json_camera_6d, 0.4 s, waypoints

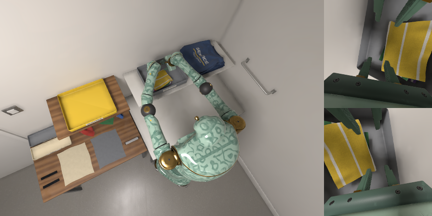R 18 -329 1336, -42 2 91, -37 -92 -15, 36. L -81 -284 1308, -13 -10 99, 37 92 14, 36. Base. Camera 2344, 7 -39 -92
{"right": {"position": [0.018, -0.329, 1.336], "rotation": [-0.829, 0.398, -0.392, -0.370, -0.917, -0.148], "gripper": 0.036}, "left": {"position": [-0.081, -0.284, 1.308], "rotation": [0.918, -0.387, 0.085, 0.373, 0.917, 0.141], "gripper": 0.036}, "base": [0.000, 0.000, 0.000]}

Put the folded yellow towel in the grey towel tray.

{"right": {"position": [0.029, -0.328, 1.307], "rotation": [-0.832, 0.401, -0.384, -0.379, -0.916, -0.134], "gripper": 0.039}, "left": {"position": [-0.074, -0.280, 1.279], "rotation": [0.918, -0.383, 0.099, 0.370, 0.920, 0.130], "gripper": 0.042}, "base": [0.000, 0.000, 0.000]}
